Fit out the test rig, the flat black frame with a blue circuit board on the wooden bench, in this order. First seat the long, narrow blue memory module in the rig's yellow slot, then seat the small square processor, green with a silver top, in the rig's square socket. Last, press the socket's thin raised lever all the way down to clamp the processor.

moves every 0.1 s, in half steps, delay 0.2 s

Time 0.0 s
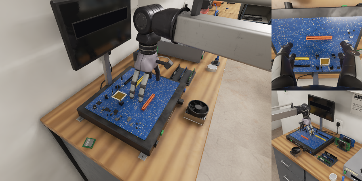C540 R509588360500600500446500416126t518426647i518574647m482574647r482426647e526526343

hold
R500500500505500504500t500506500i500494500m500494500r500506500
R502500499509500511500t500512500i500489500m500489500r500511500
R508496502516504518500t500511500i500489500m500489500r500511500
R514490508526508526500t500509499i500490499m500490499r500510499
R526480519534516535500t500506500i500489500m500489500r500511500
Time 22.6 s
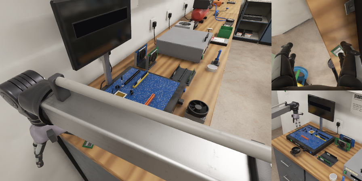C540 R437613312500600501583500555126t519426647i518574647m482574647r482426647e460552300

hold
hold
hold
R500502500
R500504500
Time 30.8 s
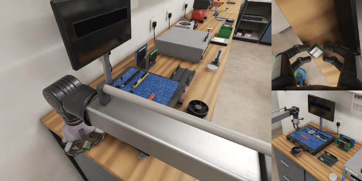C540 R454619317499600500584500554030t518477630i518523630m482523630r482477630e477558304

hold
Rt500504501i500496501m500496501r500504501
hold
Ri500496501m500496501r500504501
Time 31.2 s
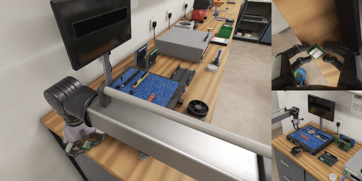C540 R455619317499600500584500555026t518479631i518521630m482521630r482479630e477558305

Rt500503500i500495500m500495500r500505500
Ri500495500r500505500
Rt500503500i500495500m500496500r500505500
Rt500499500i500498500m500499500r500502500
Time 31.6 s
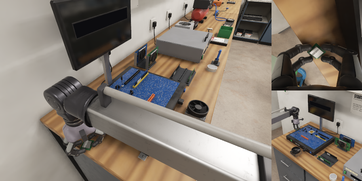C540 R454619317499600500584501555020t519482631i518518631m482518630r482482631e477558304

Rt500501498i500495498m500496498r500505498
Rt500503497i500492496m500493496r500508496
Rt500503498i500493497m500493497
Rr500508497
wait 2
R499498498
R499486498e500486500
R500470500e498468501
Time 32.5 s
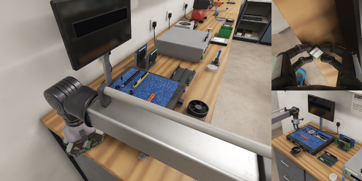C540 R455619316499600500584500554020t519481630i518517630m482517630r482482630e477558304

R500454500e499460503
R500446500e498456501
R500442500e498454501
R500446500e498456501
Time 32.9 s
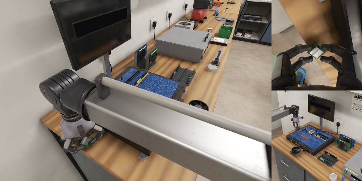C540 R454611316499600500584501555020t519481630i518517630m482517630r482482630e477550304

R500454500e498456501
R500472500e498472501
hold
hold
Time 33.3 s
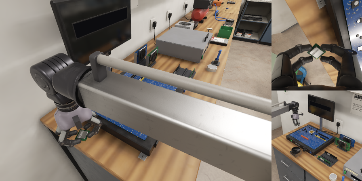C540 R454602316499600500584501555020t519481630i518517630m482517630r482482630e477541304

hold
hold
R500500500504500507500
R504498502508500516500
